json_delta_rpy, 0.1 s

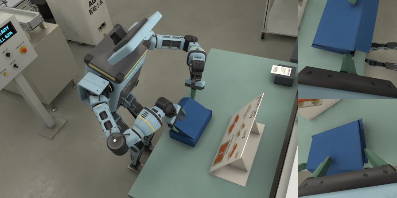R 489 -114 127, 22 28 -93, -3 -95 -30, 103. L 475 93 109, 0 -48 -88, -100 2 -1, 0. Base. Camera 1001 -964 1423, -43 53 -73, 86 48 -16

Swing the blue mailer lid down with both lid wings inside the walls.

{"right": {"position": {"x": 10.0, "y": 2.1, "z": 0.3}, "rotation": {"roll": -2.2, "pitch": -1.5, "yaw": 6.9}}, "left": {"position": {"x": -14.3, "y": 1.2, "z": 18.8}, "rotation": {"roll": -0.7, "pitch": -0.2, "yaw": 4.8}}}
